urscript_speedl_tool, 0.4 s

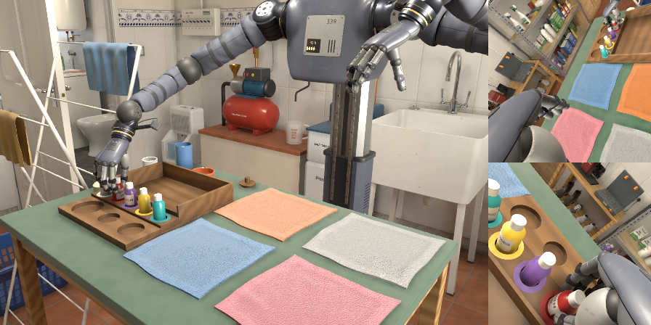R -364 440 1109, 0 100 0, -35 0 -94, 25, tips 15 26 124, 22 66 126, 4 67 125, -13 60 122, -28 62 110. L 279 125 884, 0 100 0, 98 0 17, 96, tips 15 12 123, 21 -106 124, 4 -106 125, -13 -107 122, -28 -104 102. Base. Camera 507, 0 32 95, 100 1 0

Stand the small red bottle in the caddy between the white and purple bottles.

speedl(in_tool([0.000, 0.000, 0.000, 0.00, 0.00, 0.00]), a=5) # right
rq_move(160) # right
set_thumb([-0.002, -0.025, 0.002]) # right
set_index([0.000, 0.026, 0.002]) # right
set_middle([0.000, 0.020, 0.001]) # right
set_ring([0.000, 0.021, 0.000]) # right
set_little([0.000, 0.024, 0.000]) # right
speedl(in_tool([0.000, 0.000, 0.000, 0.00, 0.00, 0.00]), a=5) # left
rq_move(0) # left
set_thumb([0.000, 0.000, 0.000]) # left
set_index([0.000, 0.000, 0.000]) # left
set_middle([0.000, 0.000, 0.000]) # left
set_ring([0.000, 0.000, 0.000]) # left
set_little([0.000, 0.000, 0.000]) # left
set_base([0.000, 0.000, 0.000])
